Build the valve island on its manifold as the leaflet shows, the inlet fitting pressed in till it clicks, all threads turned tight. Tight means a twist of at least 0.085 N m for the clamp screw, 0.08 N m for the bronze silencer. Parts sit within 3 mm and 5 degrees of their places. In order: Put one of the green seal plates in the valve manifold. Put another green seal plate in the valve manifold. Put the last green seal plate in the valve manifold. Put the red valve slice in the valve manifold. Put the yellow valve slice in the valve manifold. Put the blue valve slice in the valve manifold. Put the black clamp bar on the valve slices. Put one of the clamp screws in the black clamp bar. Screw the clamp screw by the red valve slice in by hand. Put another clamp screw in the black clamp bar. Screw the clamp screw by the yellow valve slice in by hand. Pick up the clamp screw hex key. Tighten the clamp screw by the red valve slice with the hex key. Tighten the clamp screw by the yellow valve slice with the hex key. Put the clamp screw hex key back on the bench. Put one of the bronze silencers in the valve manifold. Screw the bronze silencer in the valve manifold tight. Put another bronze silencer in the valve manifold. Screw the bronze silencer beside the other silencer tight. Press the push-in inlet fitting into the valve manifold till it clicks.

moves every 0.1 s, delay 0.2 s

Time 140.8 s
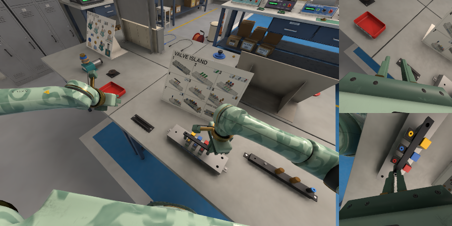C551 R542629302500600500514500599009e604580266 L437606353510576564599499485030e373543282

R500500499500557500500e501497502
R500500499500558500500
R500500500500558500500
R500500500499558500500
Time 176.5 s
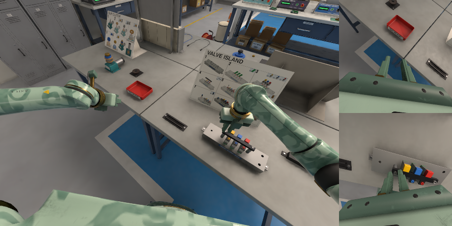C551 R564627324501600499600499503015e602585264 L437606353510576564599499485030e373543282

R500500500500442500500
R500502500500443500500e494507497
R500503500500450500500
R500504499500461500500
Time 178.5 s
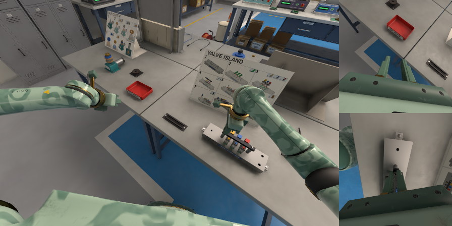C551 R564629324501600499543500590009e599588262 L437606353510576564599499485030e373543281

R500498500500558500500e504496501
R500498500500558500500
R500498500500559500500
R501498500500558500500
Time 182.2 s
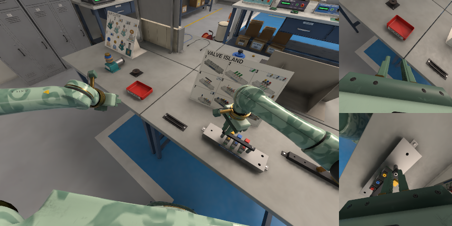C551 R564628324501600500457501590015e607577266 L437606353510576564599499485030e373543281

R500500499500441500500
R500500499500441500500
R500500500500442500500e496507498
R500499500500442500500
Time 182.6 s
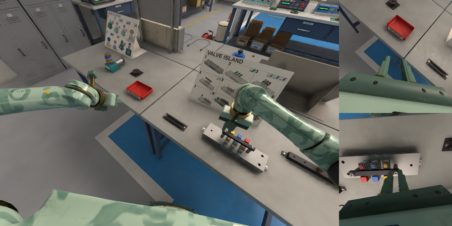C551 R564628323501600500404501528015e606578265 L437606353510576564599499485030e373543282

R500500500500442500500
R500500500500442500500
R500500499500442500500e496506498
R500499499501442500500
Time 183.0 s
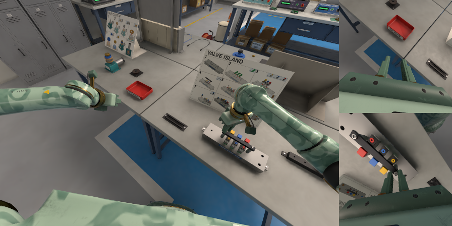C551 R564627324501600500415501448015e605580265 L437606353510576564599499485030e373543281

R500500499501442500500
R500500500500441500500
R500500500500443500500e495505499
R500499500501442500500
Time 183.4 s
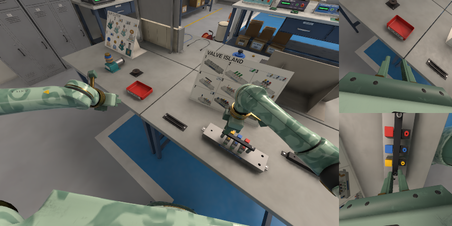C551 R564628324501600500493500400015e604582264 L437606353510576564599499485030e373543282

R500499499501442500500
R500500499500442500500e495506499
R500500500500442500500
R500500500501443500500
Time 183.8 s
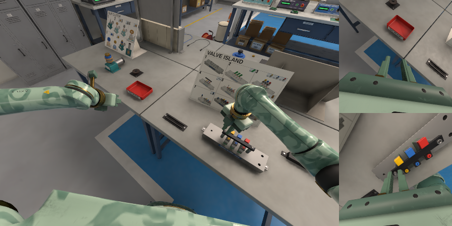C551 R564628324500600500562500421015e602585263 L437606353510576564599499485030e373543282

R500499500501441500500
R500499499500442500500e494506498
R500500499500442500500
R500500499500442500500
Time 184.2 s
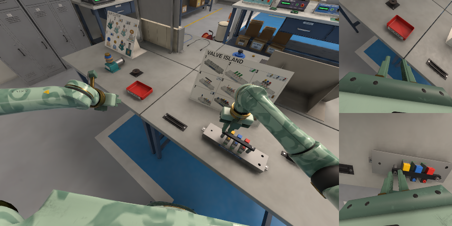C551 R564627324501600499600499503015e600587263 L437606353510576564599499485030e373543282

R500501500501442500500
R500502500501444500500e494507498
R500503500500450500500
R500503499500460500500
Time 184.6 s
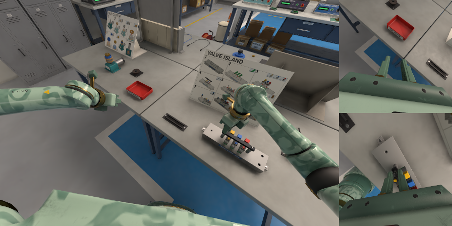C551 R564628324501600499572500569015e598589262 L437606353510576564599499485030e373543282

R500502500500477500500
R500501499500492500486
hold
R500500500500500500500
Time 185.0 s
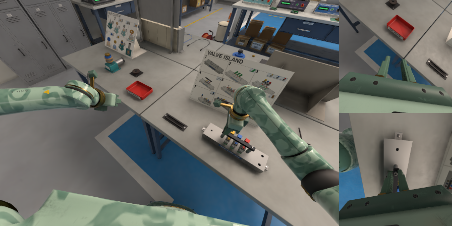C551 R564629324501600499532500595013e597590262 L437606353510576564599499485030e373543282

R500500499
hold
hold
R500500499500524500500e500500500
R500500499500547500500
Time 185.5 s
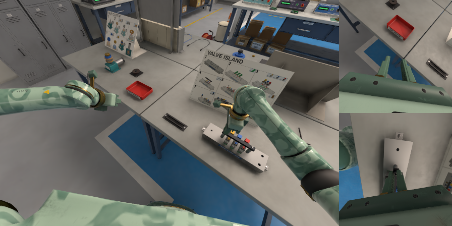C551 R564629324501600499534500594009e597590262 L437606353510576564599499485030e373543281

R500500499500557500500e503497501
R500500500500557500500
R500500500500558500500
R500500500500558500500e503497501
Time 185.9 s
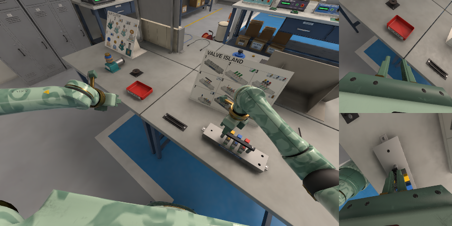C551 R564629324501600500592499539009e598589262 L437606353510576564599499485030e373543282

R501500500500558500500
R501500500500558500500
R501500500500558500500e503497501
R501500500500558500500
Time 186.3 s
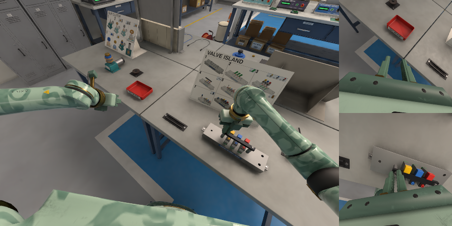C551 R564629324500600500595499468009e600587262 L437606353510576564599499485030e373543282

R502500500499558500500
R502500500499558500500e502496501
R502500500500559499500
R502500499500558499500
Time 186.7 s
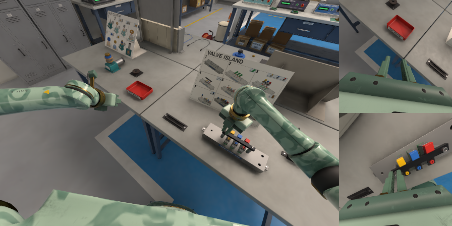C551 R564629324500600500529500404009e602586263 L437606353510576564599499485030e373543282

R502500499499558499500e503497502
R502500499499558500500
R502500499499559500500
R502500498499558499500e503496501
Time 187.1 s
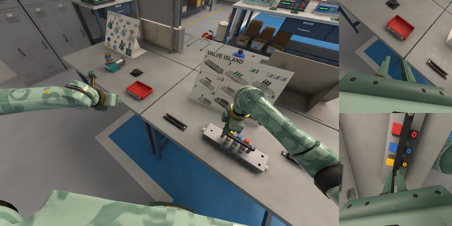C551 R564629324500600500457500410009e603584263 L437606353510576564599499485030e373543281

R502500498499558499500
R502500498499558500500
R502500498500557500500e503497501
R501500498499558500500
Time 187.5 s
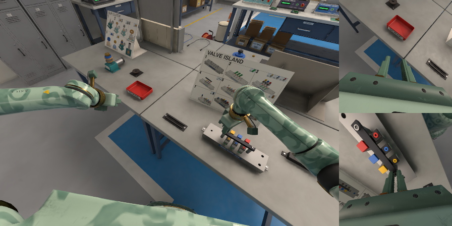C551 R564629324501600500404501472009e604582264 L437606353510576564599499485030e373543281

R501500498499558500500
R501500498499558500500e502496501
R501500498499558500500
R500500498500557500500
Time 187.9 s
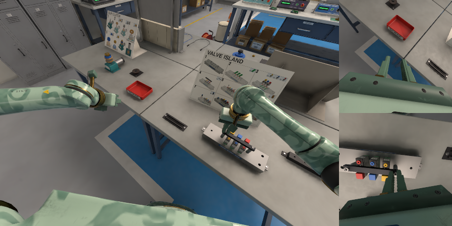C551 R564629324501600500420501561009e605581264 L437606353510576564599499485030e373543281

R500500498500550500500e502497501
R500500498499539500500
R500500498499523500500
R500500498500509500510
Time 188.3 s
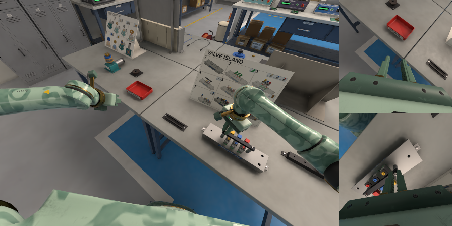C551 R564629324501600500474501597009e606580265 L437606353510576564599499485030e373543281

R500500498500502500506
R500499499
hold
hold
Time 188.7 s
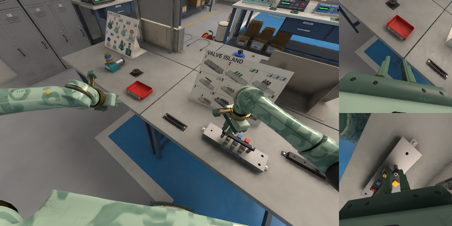C551 R564629323501600500478501598015e606579265 L437606353510576564599499485030e373543282

hold
R500497500500476500500
R500494500500453500500e498502500
R500495500500443500500e497504499
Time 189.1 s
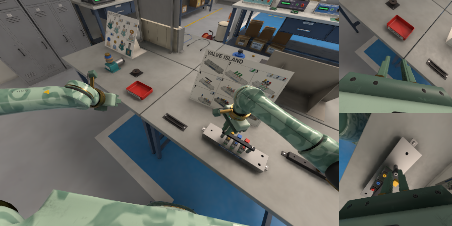C551 R564629324501600500466501594015e606579265 L437606353510576564599499485030e373543282

R500498499500442500500e497505498
R500500499500442500500
R500500499500442500500
R500500500500442500500e496505498
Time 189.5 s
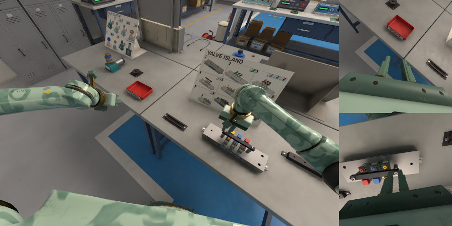C551 R564628324501600500404501528015e605581264 L437606353510576564599499485030e373543282

R500500500500443500500
R500500499500442500500
R500499500501442500500e497505498
R500500500501442500500
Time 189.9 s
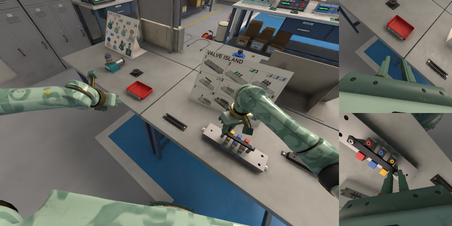C551 R564628324501600500415500447015e604583264 L437606353510576564599499485030e373543282

R500500499500443499500
R500500499500442499500e496505499
R500499500500442500500
R500500500500442500500
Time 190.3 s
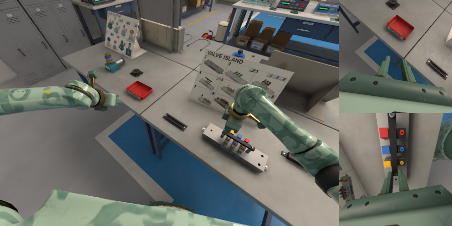C551 R564628324501600500472500404015e602585263 L437606353510576564599499485030e373543282

R500500500500442500500e496506498
R500500499500441500500
R500499499500442500500
R500499500501442500500e495505498
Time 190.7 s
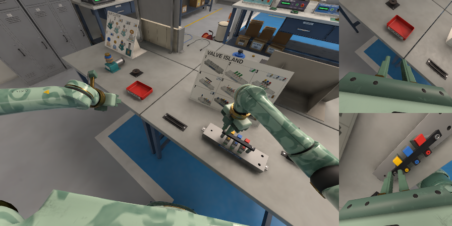C551 R564628323501600499552499415015e600586263 L437606353510576564599499485030e373543281

R500500500501442501500
R500500499500442500500
R501500499500442500500e495505499
R500499500500442500500
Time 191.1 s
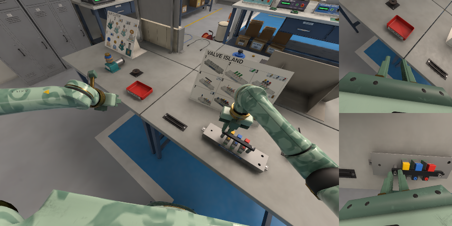C551 R564628323501600499600499493015e599588262 L437606353510576564599499485030e373543282

R500500500500442500500
R500500500501442500500e493506498
R500502499500444500500
R500503499500451500500
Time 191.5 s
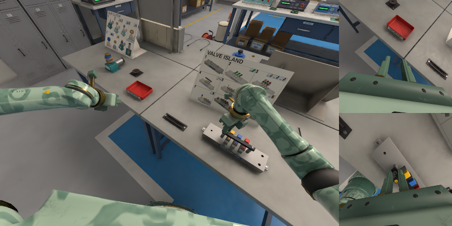C551 R564628324501600499572500569015e597590262 L437606353510576564599499485030e373543281

R500504499500459500500e494507497
R500503500500476500500
R500501500500491500485
hold
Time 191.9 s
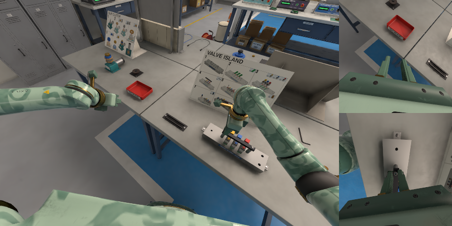C551 R564629323501600499533500594015e594593261 L437606353510576564599499485030e373543281

hold
hold
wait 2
R500499499500524500500
R500499499500547500500e504497500
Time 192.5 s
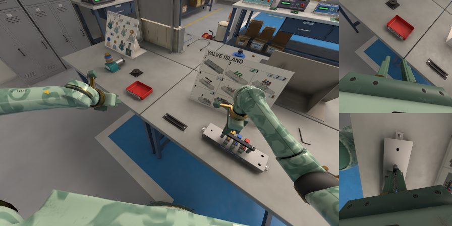C551 R564629324501600499532500595009e594593261 L437606353510576564599499485030e373543281

R500499499500557500500
R500499500500557500500
R500499500500559500500e504497501
R501499500500558500500
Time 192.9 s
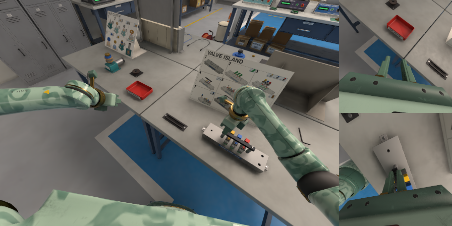C551 R564629324501600499592500539009e596591261 L437606353510576564599499485030e373543282

R501499500500558500500
R501499500500558500500e503496501
R501499500500559499500
R502499500500558499500
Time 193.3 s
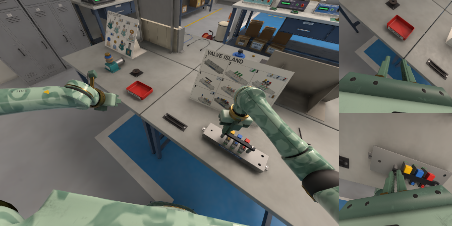C551 R564630323500600500595500467009e598590261 L437606353510576564599499485030e373543282

R502499500500557499500e503497501
R502499500500558500500
R502499500500558500500
R503499499499558499500e503496502
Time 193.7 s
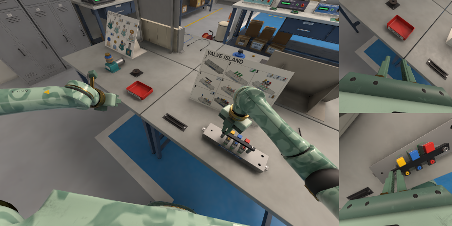C551 R564630324500600500529500404009e599589262 L437606353510576564599499485030e373543281

R503499499499559499500
R503499499499558499500
R503499499500559499500e504496501
R502499498499558499500
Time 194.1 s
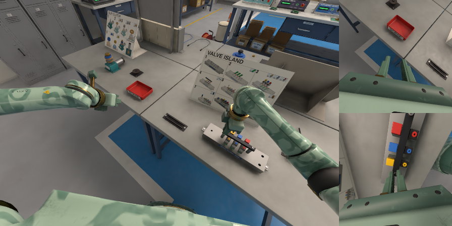C551 R564630324500600500458500409009e601587262 L437606353510576564599499485030e373543281

R502499498499557500500
R502499498499557500500e503497501
R502499497499559500500
R502499497499558499500
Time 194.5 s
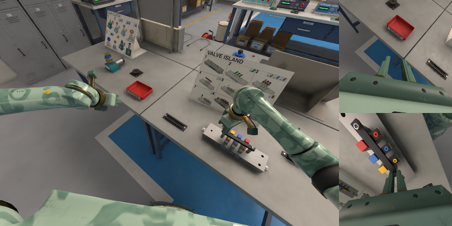C551 R564630324501600500404501471009e602585263 L437606353510576564599499485030e373543281

R501499497499558500500e503496501
R501499497499558500500
R501499497499558500500
R500499497499557500500e503496501
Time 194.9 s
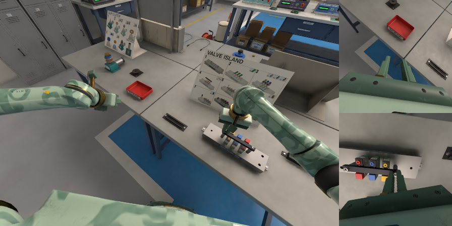C551 R564630324501600500415501552009e603584263 L437606353510576564599499485030e373543281

R500500498499549500500
R500499498499540500500
R500499498500524500500
hold
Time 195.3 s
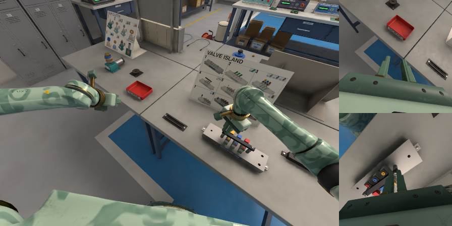C551 R564630324501600500470501595009e604582264 L437606353510576564599499485030e373543281

hold
hold
R499499498500499500510
R499499498499499500507
hold
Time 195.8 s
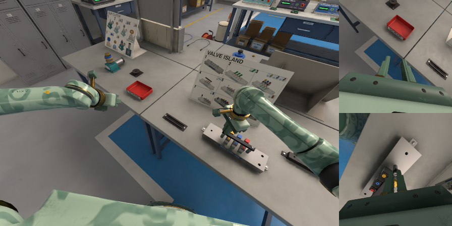C551 R564630324501600500478500597009e604582264 L437606353510576564599499485030e373543281

R500500500500500500500
hold
hold
R500492500
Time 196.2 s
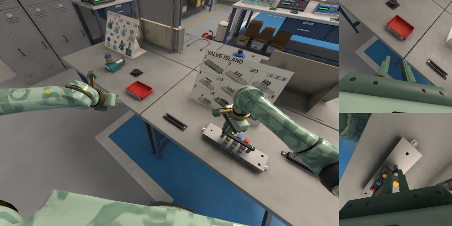C551 R564630323501600500477501597016e604582264 L437606353510576564599499485030e373543281

R500479500
R500472500
R500473500e505487506
R500481499
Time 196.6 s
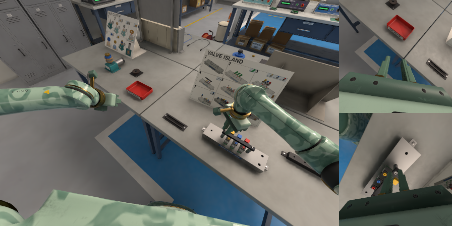C551 R564624324501600500477500597016e606578266 L437606353510576564599499485030e373543281

R500491499
hold
R500499500
hold
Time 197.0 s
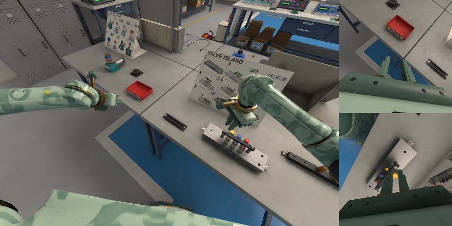C551 R564618324501600500477501597016e607576267 L437606353510576564599499485030e373543282

B501498500
B506490500
B512480500
B517470499
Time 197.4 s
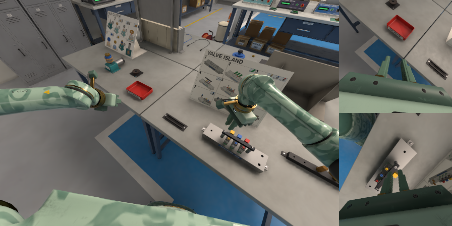C551 R564618324502600500477501597016e608576268 L437606353510576564599499485030e374543282

B521463498
B523459499
B524459499
B521463499
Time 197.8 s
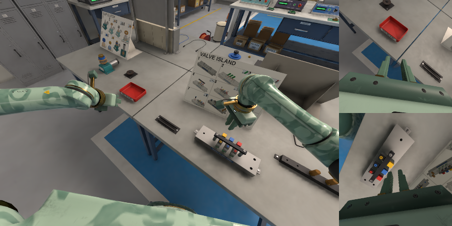C551 R564618324502600500477501597016e609576268 L437606353510576564599499485030e375543283

B518468499
B513478500
B507489500
hold
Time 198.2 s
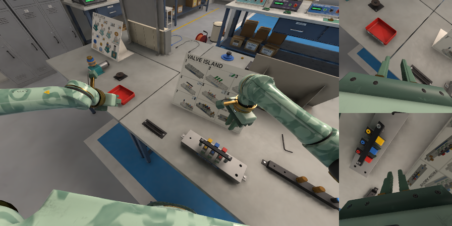C551 R564618324501600500477501597016e607576267 L436606353510576564599500485030e373543282

hold
hold
hold
hold
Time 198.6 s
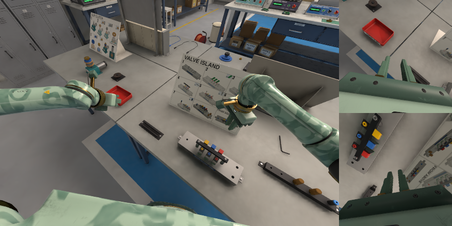C551 R564618324502600500477501597016e607576267 L437606353510576564599499485030e373543282

hold
R516502499500494500509
R534506499500488500500
R551510500500483500500
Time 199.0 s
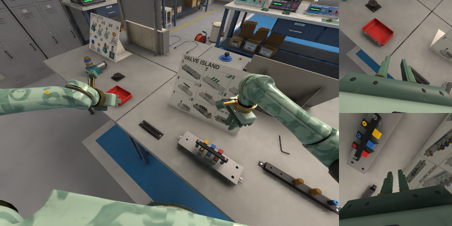C551 R567619324502600499474501597025e608576266 L437606353510576564599499485030e373543282

R560511500500479500500e516505475
R564511499500478500500e514504475
R565512499500477500500e512502479
R566512499501477500500e510500483
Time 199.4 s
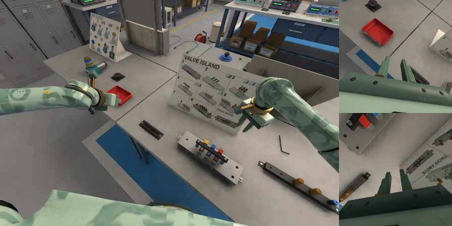C551 R586622323501600499452501588025e614577256 L437606353510576564599499485030e373543282

R566513499501477499500
R565512500501477499500
R565512500500476499500
R562513500500478499500
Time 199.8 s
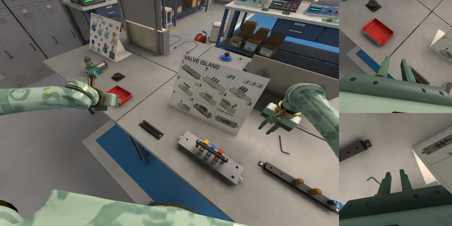C551 R613628323501600499426501567025e617577251 L437606353510576564599499485030e373543282

R556514500501480499500
R537517500501487499500
R519517500501493499500
R506512500
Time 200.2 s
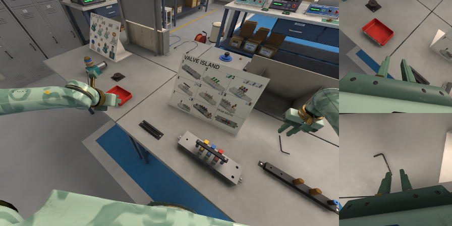C551 R639635322500600499409501541025e617575254 L437606353510576564599499485030e373543282

hold
hold
hold
hold
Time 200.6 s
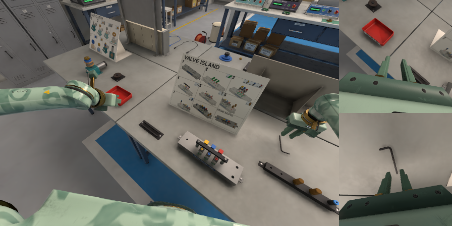C551 R641638322501600499408501539025e616575255 L437606353510576564599499485030e373543282

hold
R500500501
hold
hold
hold
